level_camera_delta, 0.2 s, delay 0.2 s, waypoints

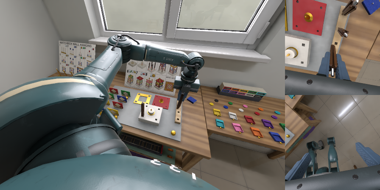R 386 145 -19, 0 100 0, 66 0 -75, 110. L 211 384 400, 0 100 1, 95 0 -32, 14. Base. Head 48 42. Camera 527, 0 67 74, 100 0 0

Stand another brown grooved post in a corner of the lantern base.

R500501500 L403500519498500500486 B500500500 E498500
